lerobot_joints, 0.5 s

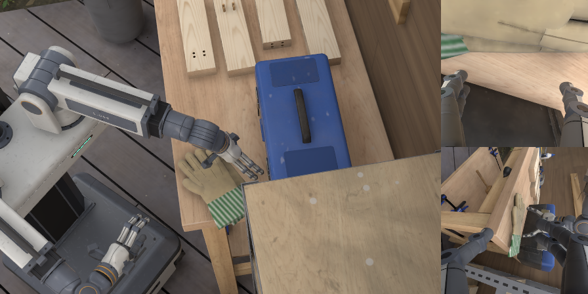R joints 3 72 16 67 -95 -111, 430 37 967, -15 93 -34, -5 34 94, 60, tips 0 -39 145, 12 38 146, -12 38 146. L joints 16 84 13 -21 -71 -31, 498 384 915, 14 39 -91, -94 34 1, 126, tips 0 75 145, 12 -74 147, -12 -74 147. Torso joints 673. Camera 1050 -245 2496, -34 34 -88, 80 59 -8
{"right_j1.pos": 2.8, "right_j2.pos": 72.4, "right_j3.pos": 15.8, "right_j4.pos": 67.5, "right_j5.pos": -94.6, "right_j6.pos": -110.5, "right_grip.pos": 47, "right_thumb_x.pos": 0.0, "right_thumb_y.pos": -39.2, "right_thumb_z.pos": 145.2, "right_index_x.pos": 11.5, "right_index_y.pos": 37.8, "right_index_z.pos": 146.4, "right_middle_x.pos": -11.5, "right_middle_y.pos": 37.8, "right_middle_z.pos": 146.4, "left_j1.pos": 15.8, "left_j2.pos": 84.0, "left_j3.pos": 12.6, "left_j4.pos": -21.3, "left_j5.pos": -70.5, "left_j6.pos": -31.2, "left_grip.pos": 100, "left_thumb_x.pos": 0.0, "left_thumb_y.pos": 75.1, "left_thumb_z.pos": 145.4, "left_index_x.pos": 11.5, "left_index_y.pos": -74.1, "left_index_z.pos": 146.5, "left_middle_x.pos": -11.5, "left_middle_y.pos": -74.1, "left_middle_z.pos": 146.5, "t1.pos": 672.9}

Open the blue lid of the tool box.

{"right_j1.pos": 2.8, "right_j2.pos": 72.4, "right_j3.pos": 16.0, "right_j4.pos": 67.5, "right_j5.pos": -94.6, "right_j6.pos": -110.5, "right_grip.pos": 48, "right_thumb_x.pos": 0.0, "right_thumb_y.pos": -39.5, "right_thumb_z.pos": 145.2, "right_index_x.pos": 11.5, "right_index_y.pos": 38.1, "right_index_z.pos": 146.4, "right_middle_x.pos": -11.5, "right_middle_y.pos": 38.2, "right_middle_z.pos": 146.4, "left_j1.pos": 16.0, "left_j2.pos": 82.0, "left_j3.pos": 8.3, "left_j4.pos": -19.2, "left_j5.pos": -68.1, "left_j6.pos": -34.0, "left_grip.pos": 100, "left_thumb_x.pos": 0.0, "left_thumb_y.pos": 75.2, "left_thumb_z.pos": 145.4, "left_index_x.pos": 11.5, "left_index_y.pos": -74.1, "left_index_z.pos": 146.5, "left_middle_x.pos": -11.5, "left_middle_y.pos": -74.1, "left_middle_z.pos": 146.5, "t1.pos": 672.9}
